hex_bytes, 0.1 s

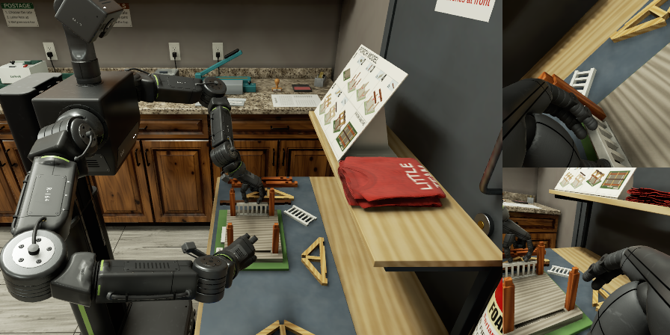R -38 604 636, -14 76 64, 76 -33 56, 73, tips 13 -4 104, 20 82 105, 5 82 105, -8 34 56, -18 33 50. L 7 705 1000, 0 100 -1, -100 0 -1, 29, tips 13 -18 104, 20 -60 105, 5 -60 105, -8 -34 55, -18 -33 50. Base. Camera 812, 0 50 87, 100 0 0

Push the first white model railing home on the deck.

80080080080080080016D8008008008008008008008008008008008008008008008037FE7E9800800800A81800800800800800800800800800800800800800800800800800800
